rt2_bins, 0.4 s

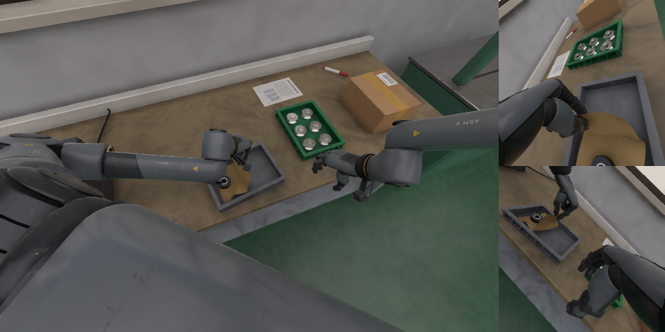R 484 -65 968, 1 1 -100, 52 85 1, 60, tips 17 8 124, 27 85 125, 6 85 125, -16 85 121. L 464 216 917, -4 4 -100, -100 7 5, 0, tips 14 -37 124, 24 -49 124, 6 -45 63, -14 -43 57. Camera 112 28 1545, 47 21 -86, 41 -91 0

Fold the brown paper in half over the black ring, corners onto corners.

0 128 128 128 128 128 128 96 128 128 128 128 128 128 128 128 128 128 128 128 149 113 124 154 163 130 254 128 128 128 128 128 128 128 128 128 128 128 128
